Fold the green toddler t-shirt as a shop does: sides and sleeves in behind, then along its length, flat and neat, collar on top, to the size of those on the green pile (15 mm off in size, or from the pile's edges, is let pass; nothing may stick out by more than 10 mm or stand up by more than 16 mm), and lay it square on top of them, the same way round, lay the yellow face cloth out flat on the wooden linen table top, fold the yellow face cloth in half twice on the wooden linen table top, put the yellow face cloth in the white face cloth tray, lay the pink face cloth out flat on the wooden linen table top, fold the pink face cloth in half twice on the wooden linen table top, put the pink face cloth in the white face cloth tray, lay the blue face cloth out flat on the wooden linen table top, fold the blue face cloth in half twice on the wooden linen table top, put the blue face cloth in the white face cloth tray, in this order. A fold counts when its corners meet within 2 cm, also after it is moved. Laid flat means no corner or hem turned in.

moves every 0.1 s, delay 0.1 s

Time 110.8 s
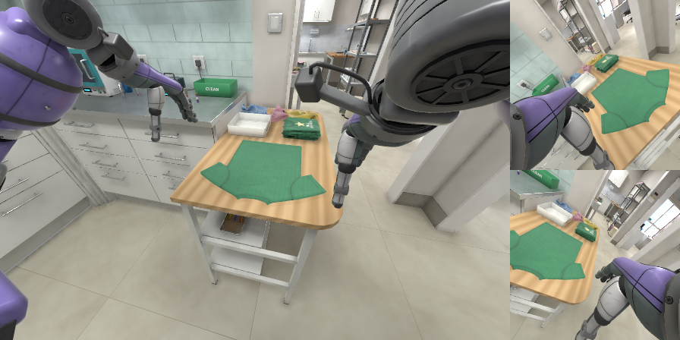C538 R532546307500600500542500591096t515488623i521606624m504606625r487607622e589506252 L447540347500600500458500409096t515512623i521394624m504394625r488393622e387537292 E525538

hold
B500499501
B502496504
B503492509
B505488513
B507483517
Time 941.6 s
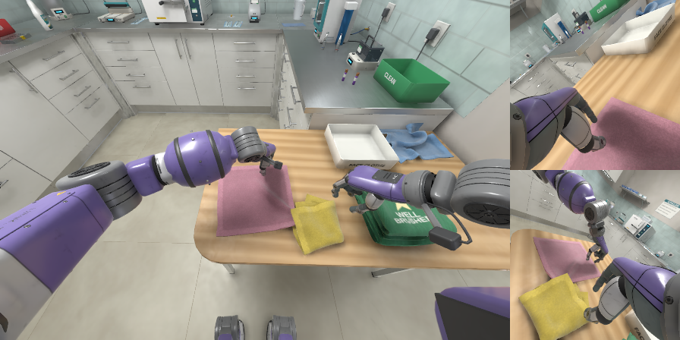C551 R550593301493599508436490576021t515521624i515572626m506544574r490540566e620531227 L504618347500600500458500409017t515476625i515431625m506457575r490460567e426565291 E500552

hold
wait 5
L500500500
L500501500
hold
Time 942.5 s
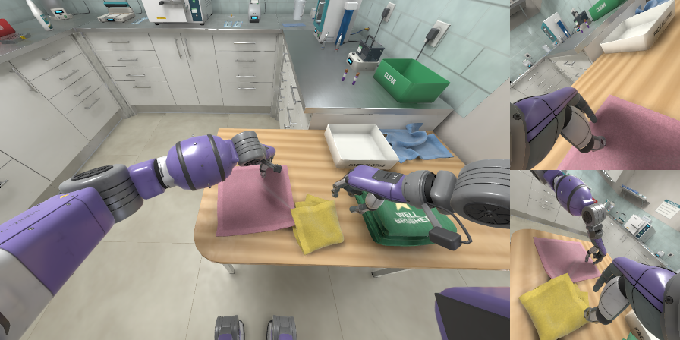C551 R550593301493599508436489576021t515521624i515572626m506544574r490540566e620531227 L504620347500600500458501409017t515476625i515431625m506457575r490460567e426567290 E500552

L500501500
L500501500
hold
L500501500
L500501501
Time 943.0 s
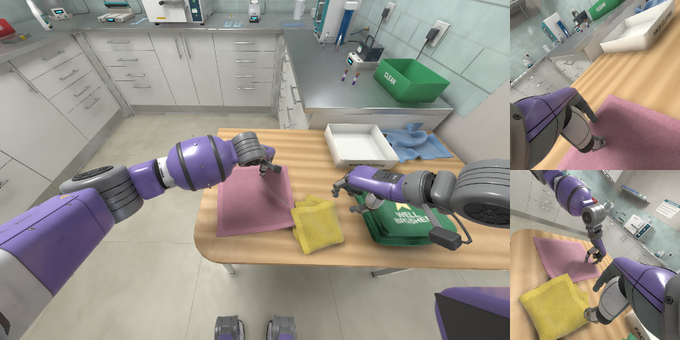C551 R550593301493599508436489576021t515521624i515572626m506544574r490540566e620531227 L504620347500600500458501409017t515476625i515431625m506457575r490460567e426567290 E500552

L498501505
L497501509
L496501512
L496501512
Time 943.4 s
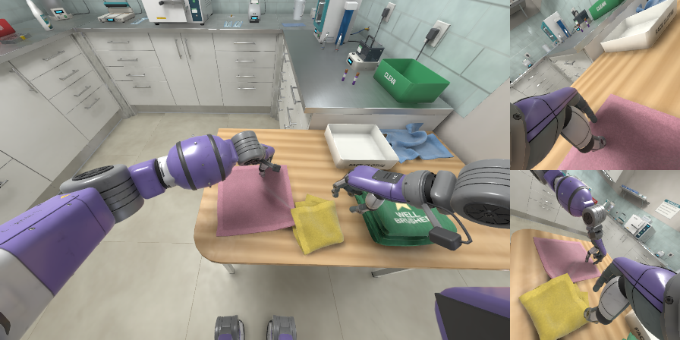C551 R550593301493599508436489576021t515521624i515572626m506544574r490540566e620531227 L503621348500600500458500409017t515476625i515431625m506457575r490460567e426567290 E500552

L495501512
L495501513
L495501513
L495501512
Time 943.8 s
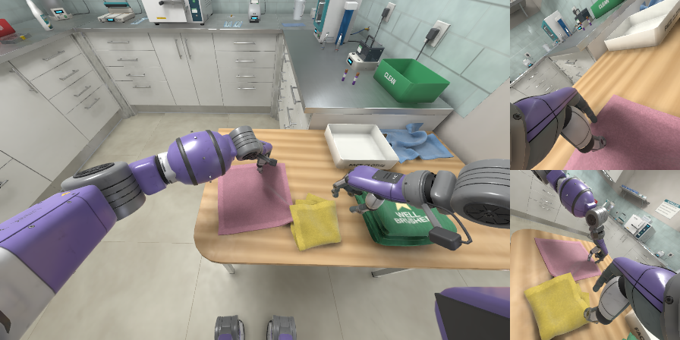C551 R550593301493599508436489576021t515521624i515572626m506544574r490540566e620531227 L502621353500600500458500409017t515476625i515431625m506457575r490460567e427566291 E500552

L495501512i500499500
L496501512t499500499
L496501513
L496501513
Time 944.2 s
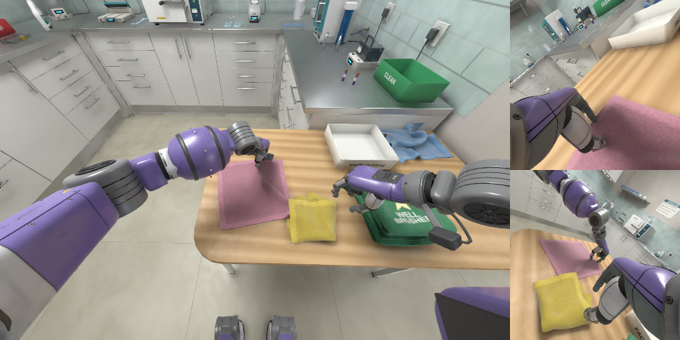C551 R550593301493599508436489576021t515521624i515572626m506544574r490540566e620531227 L500621359500600500458500409018t515476624i515431625m506457575r490460567e429565293 E500552

L496501512t499499500
L495501512t500497500i500502500m500500499r500500499
L495501513t501493499i501506499m500500497r500500497
L495501513t500489498i501510498
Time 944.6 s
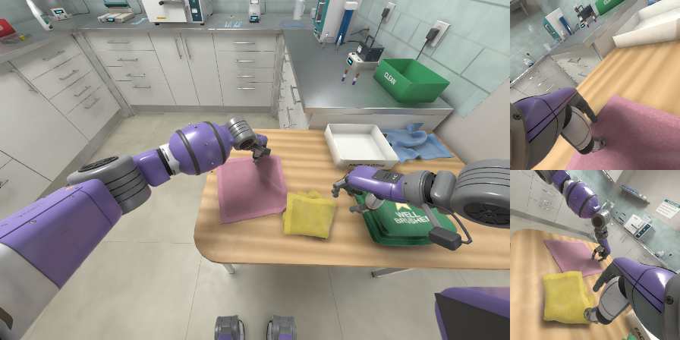C551 R550593301493599508436489576021t515521624i515572626m506544574r490540566e620531227 L498621363500600500458500409017t515476624i515431625m506457575r490460566e430564293 E500552

L495501513t500492499i500507499m500500497r500500497
L496501512t500497500i500502500m500500497r500500497
L496501512t500501501m500500497r500500497
L496501512m500500497
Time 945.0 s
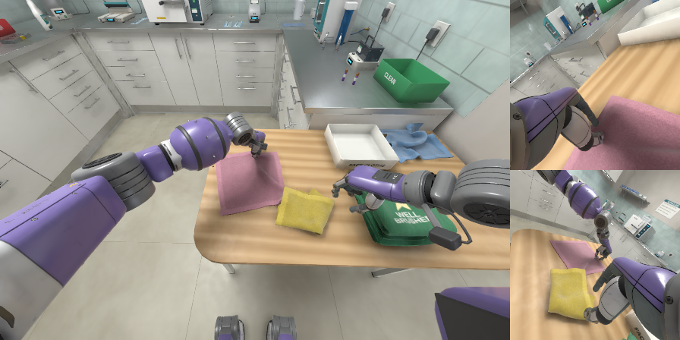C551 R550593301493599508436490576021t515521624i515572626m506544574r490540566e620531227 L496621368500600500458500409004t516468623i516440624m507457570r490460562e432563294 E500552

L495501513i499498501r500499499
L495501513t499501500m500500501r500499500
L495501512r500500501
L496502512m500500503r500500502
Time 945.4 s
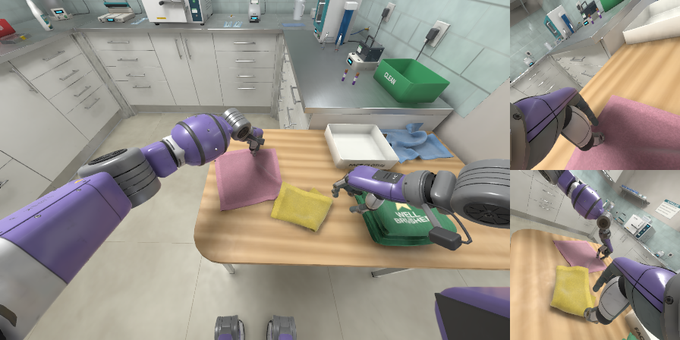C551 R550593301493599508436489576021t515521624i515572626m506544574r490540566e620531227 L495621374500600500458500409007t516469624i516439625m507457568r490459560e435561296 E500552

L496501513r500500502
L495501512m500500502r500500502
Li500499500
L499501503m500500501r500500502
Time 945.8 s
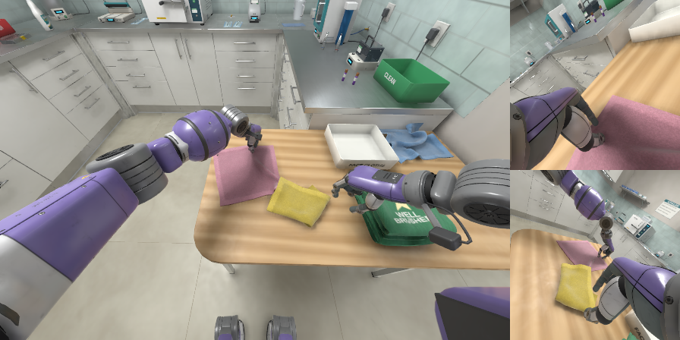C551 R550593301493599508436489576021t515521624i515572626m506544574r490540566e620531227 L493621379501600500458500409008t516470624i516438625m507457571r490459563e439560297 E500552

Lm499500501
hold
R500498502 L499500500i500499501m500500501
R499487507497502503500 L498491498498501501500t499501501i499497501
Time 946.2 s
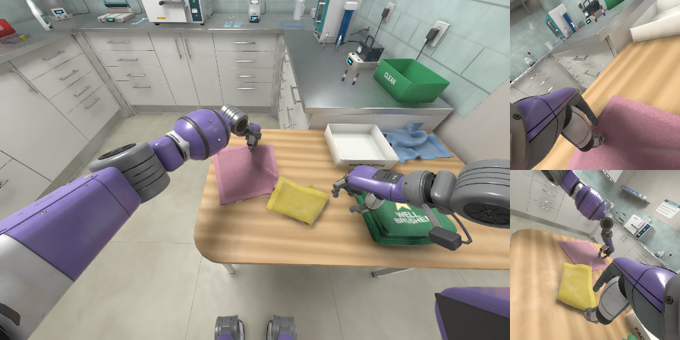C551 R550593301493599508436489576021t515521624i515572626m506544574r490540566e620531227 L493621379501600500458501409008t516471624i516438624m506457572r490459565e440560297 E500552

R497475512495505505500t500501500 L497481496496501502500m500500502r500501501
R496468517492508507500 L497473492494502503500t499502500i499497500
R496466520490509509500 L496472487492503504500
R495470522490509511500 L495473482490503505500i500499500
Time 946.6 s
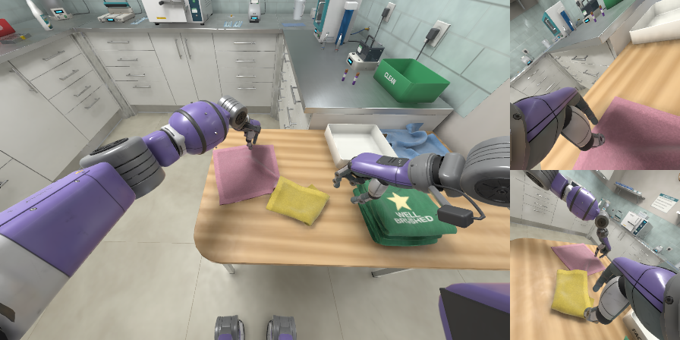C551 R549582306486599501443491582020t515522624i515572626m506544574r490540566e620528233 L491614376497600494456493410011t515472624i515435625m506457574r490460566e436555299 E500552

R495477521491509512500 L494477478489503506500
R495483520491510512500 L495480473488503506500
R496487518492509512500 L494484470488503506500t500499500
R496493515493508510500 L494490472489502506500
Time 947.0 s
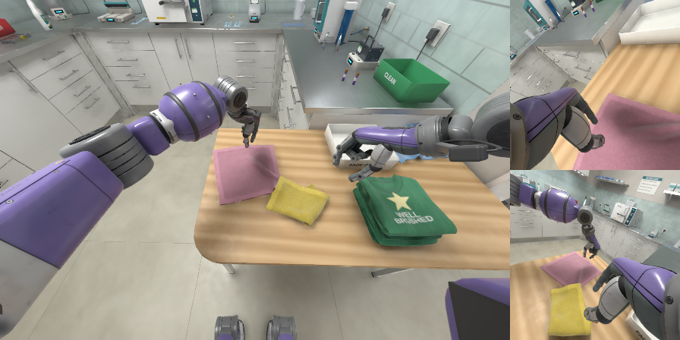C551 R546574313471595491454494589020t515522624i515572626m506544574r490540566e620524238 L489605368490598482454479414012t515473624i515434625m506457574r490460566e433551299 E500552

R496496512494506508500 L496494475491502505500e492493500
R498499506497503504500 L498498484
L499499494498500501500
hold
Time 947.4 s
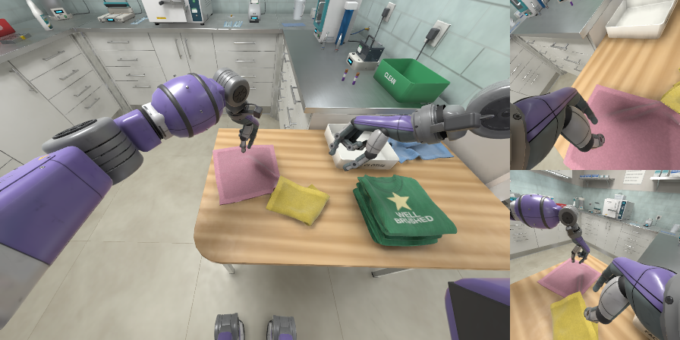C551 R544571317460591487462497592020t515522624i515572626m506544574r490540566e619522242 L487602357483594471453466418011t515472624i515434625m506457574r490460566e430549299 E500552

hold
hold
L500500500
B500498500
B500494500
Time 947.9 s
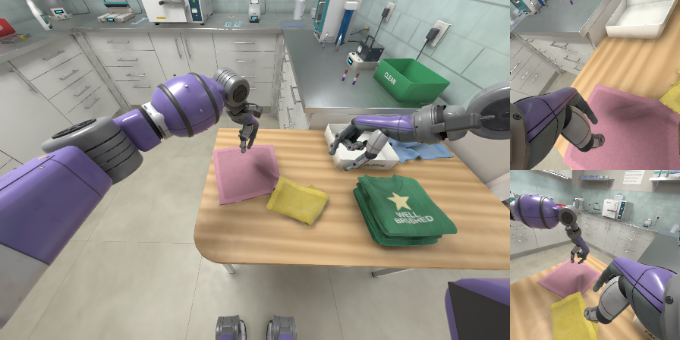C551 R545571317460591487462496592020t515522624i515572626m506544574r490540566e619522242 L487602357483594470454466418011t515472624i515434625m506457574r490460566e430549300 E500552

B499487500
B498480501
R502500500500501501500 B498474501
B498470501
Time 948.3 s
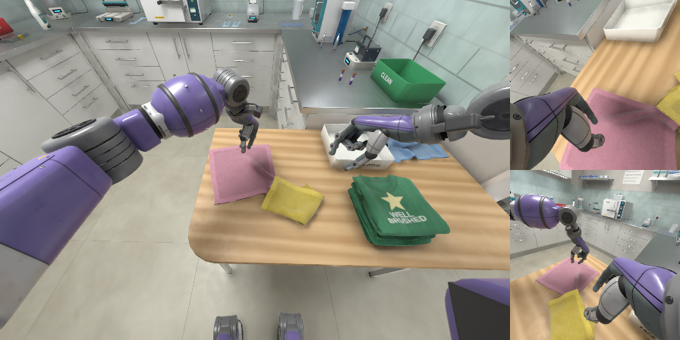C551 R545571317460591487462496592020t515522624i515572626m506544574r490540566e618522242 L487602357483594470454466418011t515472624i515434625m506457574r490460566e429549300 E500552

B498466501
B497464501
B497464501
B497464501
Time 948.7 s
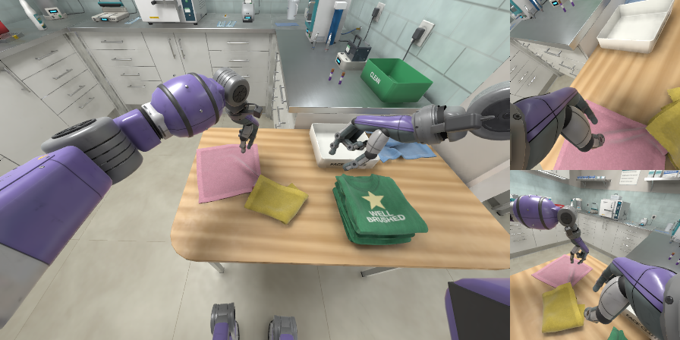C551 R544571317459590487463496593020t515522624i515572626m506544574r490540566e617523242 L487602357483594470454466418011t515472624i515434625m506457574r490460566e428549300 E500552

B498466501
B498469500
B498474500
B498479501
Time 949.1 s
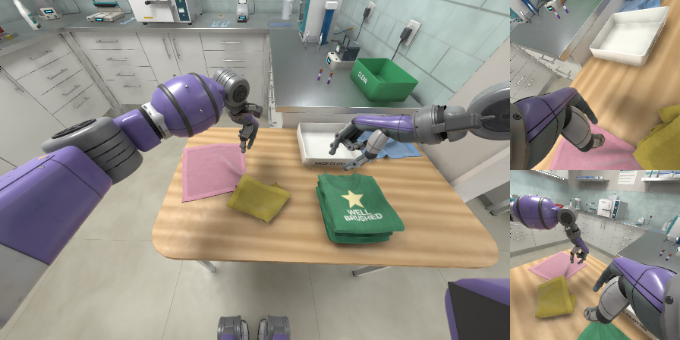C551 R544572317459590487463496593020t515522624i515572626m506544574r490540566e618523242 L487602357483594470454466418011t515472624i515434625m506457574r490460566e430549299 E500552

B499485501
B500492500
hold
hold
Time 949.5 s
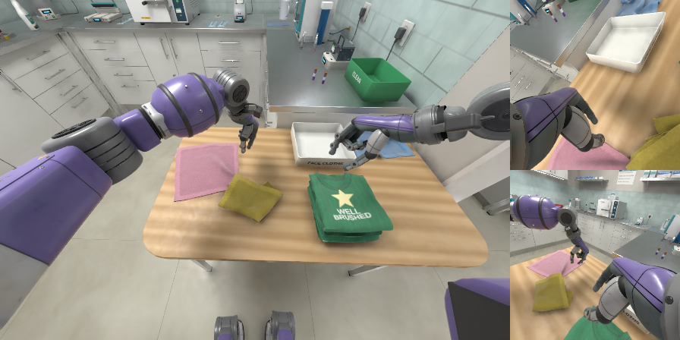C551 R544571317459590487463496593020t515522624i515572626m506544574r490540566e618523242 L487602357483594471454466418011t515472624i515434625m506457574r490460566e430549300 E500552

hold
hold
hold
hold
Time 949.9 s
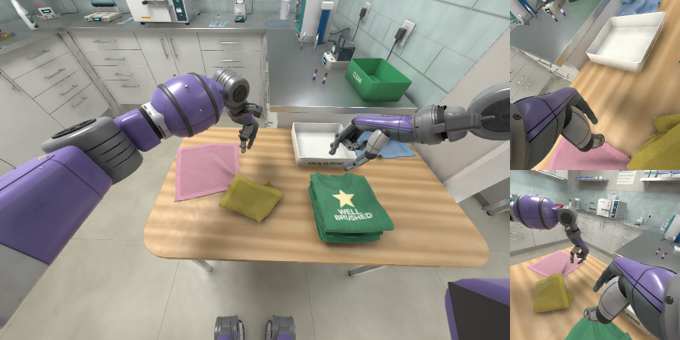C551 R544571317459590487463496593020t515522624i515572626m506544574r490540566e619523242 L487602357483594471454466418011t515472624i515434625m506457574r490460566e430549300 E500552

hold
L497500498499497500500
L495501496497494501500
L492503494496491502500
L491505492495489502500
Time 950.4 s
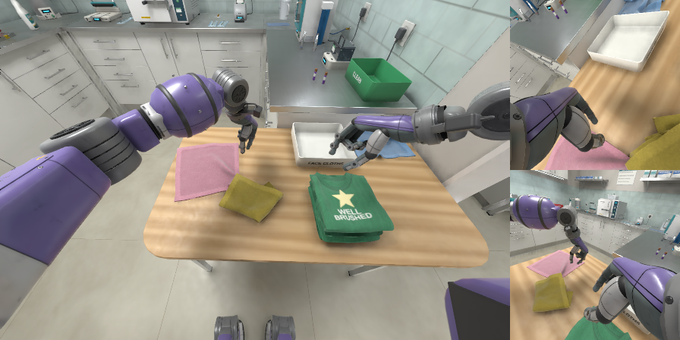C551 R544571317459590487463496593020t515522624i515572626m506544574r490540566e619523242 L486602357484593468457464417011t515472624i515434625m506457574r490460566e430549299 E500552

L490508489494487502500
L490510487494486502500
L491512485494487502500
L493513484494487502500
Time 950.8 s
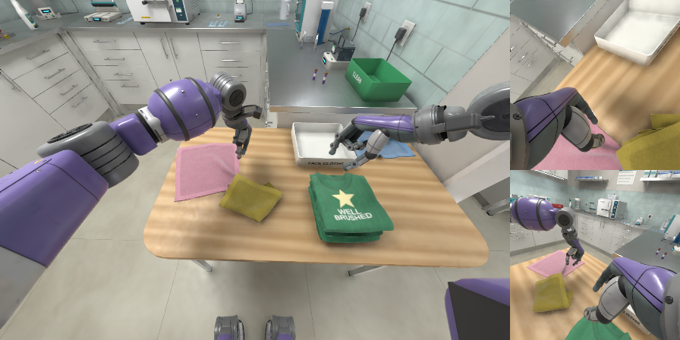C551 R544571317459590487463496593020t515522624i515572626m506544574r490540566e619523242 L482605352488590459473457414011t515472624i515434625m506457574r490460566e428551298 E500552

L494514483494487502500
L495515483495488501500
L496515485496490500500
L497514487497492500500
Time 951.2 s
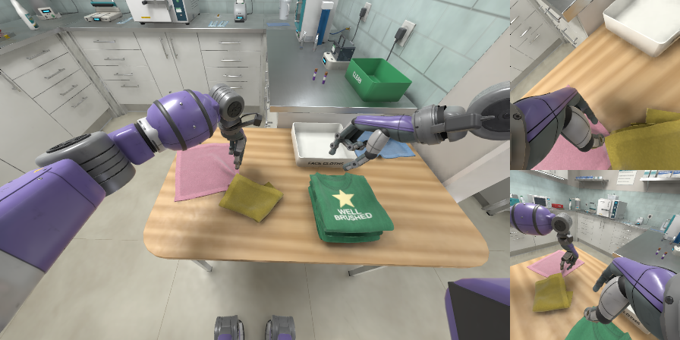C551 R544571317459590487463496593020t515522624i515572626m506544574r490540566e619523242 L480610345494586450490450414011t515472624i515434625m506457574r490460566e425554296 E500552

L498509489498495500500
L500503490
L501500491
L501499491
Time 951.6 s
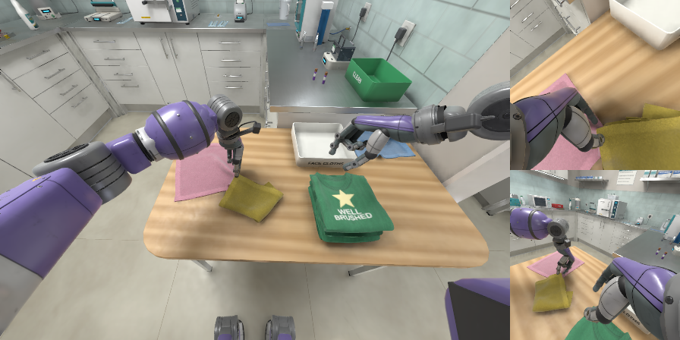C551 R544571317459590487463496593020t515522624i515572626m506544574r490540566e619523242 L479614340498585447497447415011t515472624i515434625m506457574r490460566e423557294 E500552

L500500491
L500500492
L501500492e496498499
L501499492
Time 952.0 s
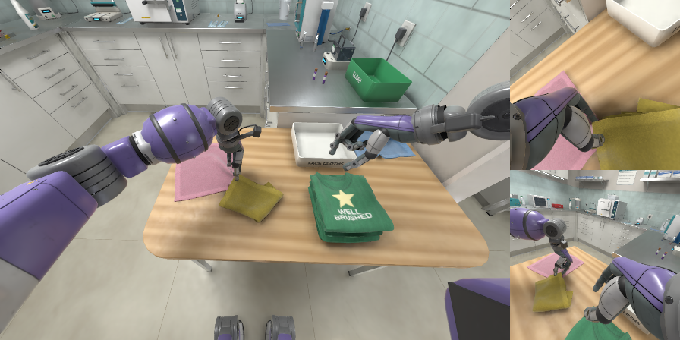C551 R544571317459590487463496593020t515522624i515572626m506544574r490540566e619523242 L479614336498585447496447415011t515472624i515434625m506457574r490460566e420558293 E500552

L500499495
hold
hold
hold
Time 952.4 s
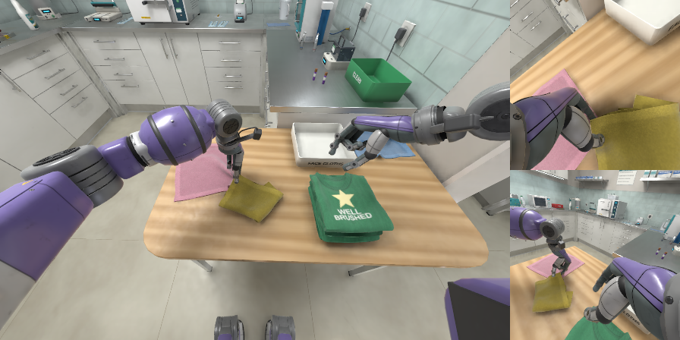C551 R544572317459590487463496593020t515522624i515572626m506544574r490540566e619523242 L479614334498585447496447415011t515472624i515434625m506457574r490460566e419558293 E500552

hold
L501500498
L501499497
L501498496499500501500
L501498497t500498500i500503500
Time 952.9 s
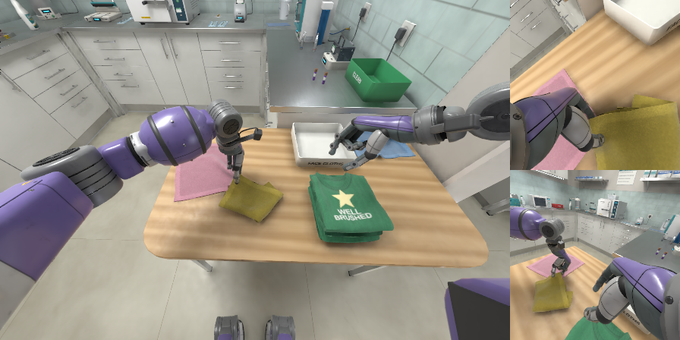C551 R544572317459590487463496593020t515522624i515572626m506544574r490540566e619523242 L480614334498585447496447415011t515472624i515434625m506457574r490460566e419558293 E500552

Li500504499
Lt500492498i501509497m500500498r500499498
L500500502t500497500i500503500m500499500r500500501
Lt500498500i500502500r500500501
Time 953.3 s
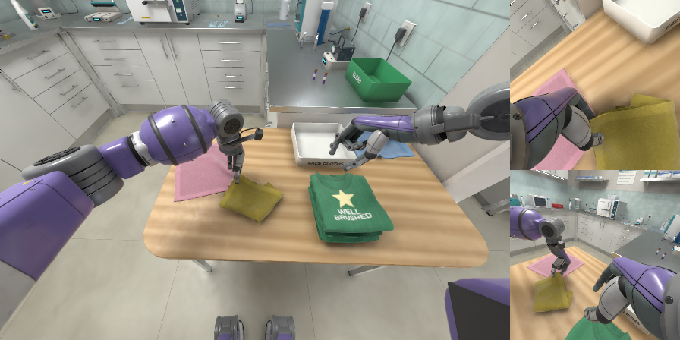C551 R544572317459590487463496593020t515522624i515572626m506544574r490540566e619523242 L480613333497584446497446416003t515466623i516441624m506457573r490460565e419558293 E500552

L500500502t500503501i499496501m500500501
L500500502t500498501i500502501
L500501502
L500501502t500496500i501504500
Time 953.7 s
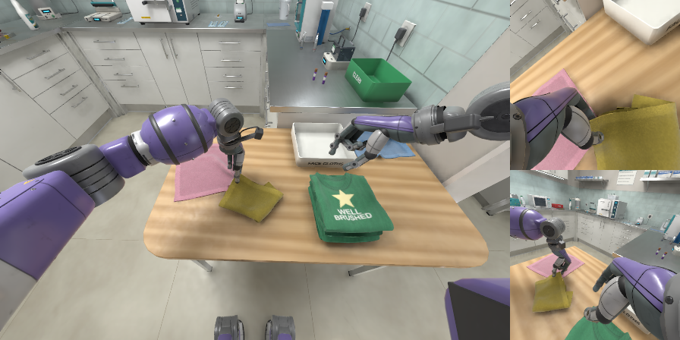C551 R544572317459590487463496593020t515522624i515572626m506544574r490540566e619523242 L480613334497584446497446416004t515467624i515440626m506457574r490460566e420558293 E500552

L500501502t500495500i501506500
L500500502t500495500i501505500
Lt500495500i501505500
Lt500495500i501506499
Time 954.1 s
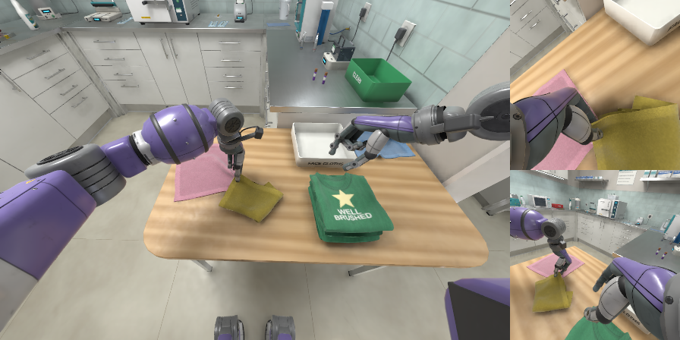C551 R544572317459590487463496593020t515522624i515572626m506544574r490540566e619523242 L480614335497584446497446416000t515462625i516445626m506457574r490460566e420558293 E500552

Lt500493499i501507498
Lt500492499i501508498
Lt500492497
Lt501485494i502516494m500500498r500500498
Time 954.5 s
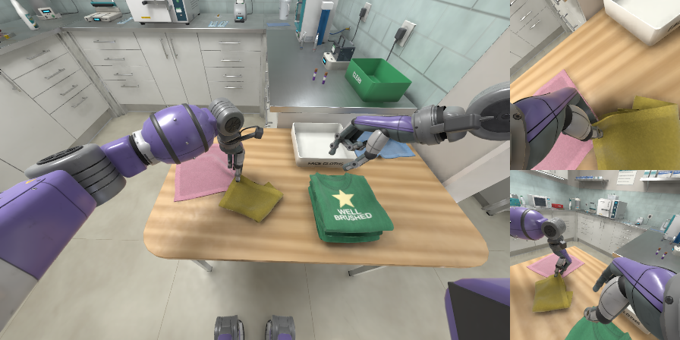C551 R544572317459590487463496593020t515522624i515572626m506544574r490540566e619523242 L480614335497584447497446416000t515461626i517445627m506457574r490460566e420558293 E500552

Lt502477490i504524490m500500497r500500497
Lt502475490i504524490m500500497r500500497
Lm500500497r500500497
Lm500500497r500500497
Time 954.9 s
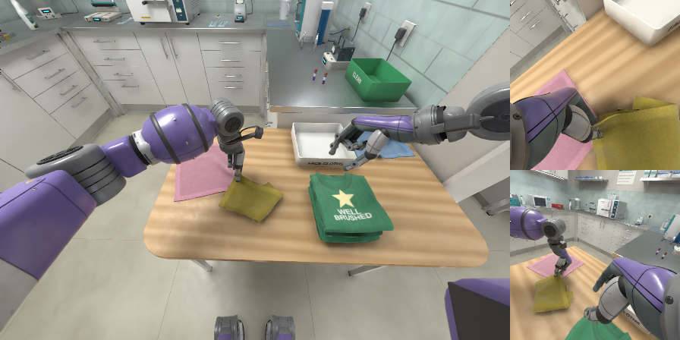C551 R544572317459590487463496593020t515522624i515572626m506544574r490540566e619523242 L480614335497584447497446416000t515462625i516447626m506457571r490460563e420558293 E500552

Lm500500497r500500497
L500498499501499500500m500500497r500500497
L500494498503499500500m500500497r500499497
L499489496505500500500m500500497r500499497
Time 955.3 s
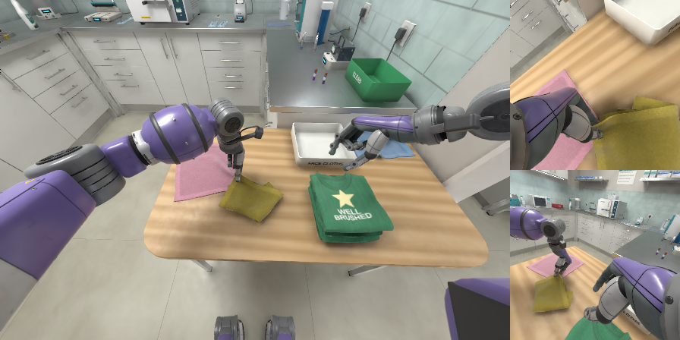C551 R544572317459590487463496593020t515522624i515572626m506544574r490540566e619523242 L480613334498585447498447415000t515462625i517447626m506456567r490460559e420558293 E500552

L499486495506500499500m500500497
L499484495507500499500m500499498r500499498
L499482495508500500500m500499498
L499480495508500500500m500499499r500498499
